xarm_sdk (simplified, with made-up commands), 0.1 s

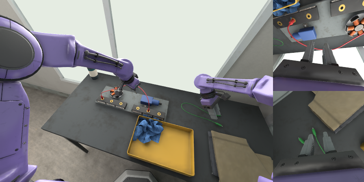R 471 -414 804, -48 -48 -74, -71 70 1, 29. L 564 46 880, 28 -22 -94, 61 79 0, 28. Base. Camera 128 5 1372, 65 4 -76, 7 -100 0
right.set_servo_cartesian([471.4, -413.7, 803.6, 179.6, -42.7, -134.1])
right.set_gripper_position(259)
left.set_servo_cartesian([563.6, 45.5, 879.9, -179.9, 20.7, 142.5])
left.set_gripper_position(252)
base.move(0.0, 0.0, 0.0)

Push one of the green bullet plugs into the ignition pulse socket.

right.set_servo_cartesian([469.9, -438.8, 780.0, 180.1, -50.1, -123.7])
left.set_servo_cartesian([565.5, 46.0, 882.1, -180.3, 20.0, 145.0])
